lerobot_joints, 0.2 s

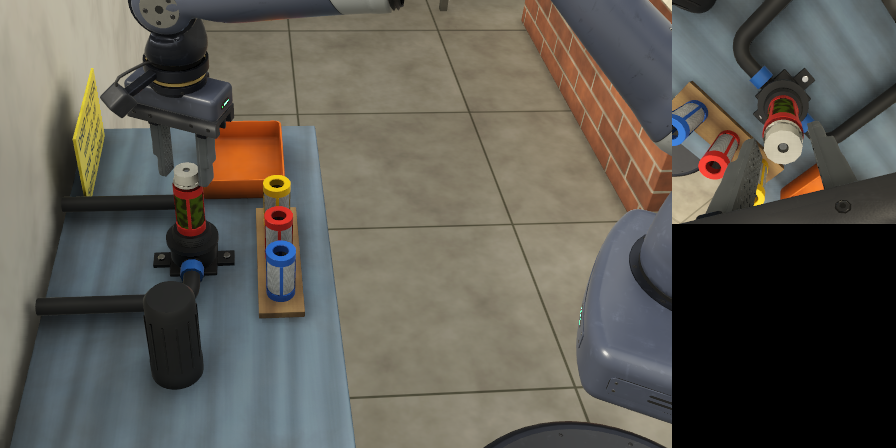R joints -15 59 43 0 79 102, 659 164 969, 0 0 -100, 100 5 0, 42. Torso joints 517. Camera 213 832 1569, 27 -71 -65, -92 -39 4
{"j1.pos": -15.3, "j2.pos": 58.5, "j3.pos": 42.7, "j4.pos": -0.2, "j5.pos": 78.5, "j6.pos": 102.5, "grip.pos": 38, "t1.pos": 517.3}

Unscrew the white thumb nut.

{"j1.pos": -15.4, "j2.pos": 58.2, "j3.pos": 43.4, "j4.pos": -0.1, "j5.pos": 77.7, "j6.pos": 130.0, "grip.pos": 38, "t1.pos": 517.3}
